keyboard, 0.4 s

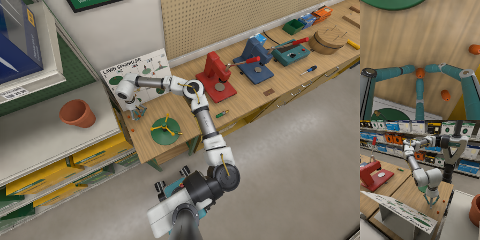R -286 894 447, 0 100 0, -95 0 -31, 23, tips 0 -18 199, 15 9 200, -16 9 200. Camera 907, 0 91 42, 100 0 0

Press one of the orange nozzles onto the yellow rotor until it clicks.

> x7 thumb 0 3 0 index -2 -1 0 middle 4 -2 0
